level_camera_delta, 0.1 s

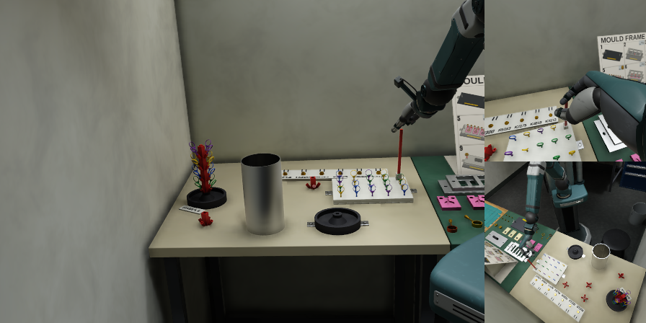R 396 468 1489, -53 73 43, 63 0 78, 3, tips 15 33 124, 16 60 125, 6 43 70. Base. Camera 653, -3 34 94, 100 8 0

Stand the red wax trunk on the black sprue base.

R513489512500502500509t500494501i500506500m500501504 B500500500
